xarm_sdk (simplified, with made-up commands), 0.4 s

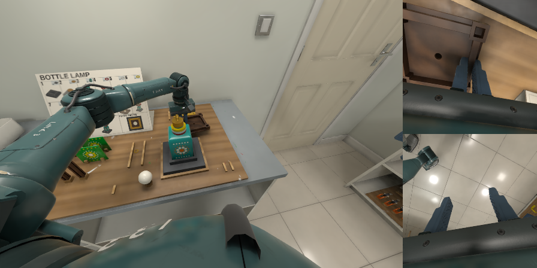R 379 -361 271, 0 1 -100, 88 -47 0, 63. L 601 210 60, 0 0 -100, -53 85 0, 9. Base. Head 12 43. Camera 111 17 476, 72 15 -68, 21 -98 0
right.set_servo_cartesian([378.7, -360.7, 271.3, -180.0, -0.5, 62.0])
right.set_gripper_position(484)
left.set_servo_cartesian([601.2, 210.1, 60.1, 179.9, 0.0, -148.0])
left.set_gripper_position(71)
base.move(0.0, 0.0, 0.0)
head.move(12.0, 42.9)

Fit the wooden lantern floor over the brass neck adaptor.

right.set_servo_cartesian([378.6, -360.7, 271.3, -180.0, -0.5, 62.0])
left.set_servo_cartesian([576.8, 211.0, 141.2, 179.9, 0.2, -148.8])
left.set_gripper_position(0)
base.move(0.1, -0.2, 0.0)
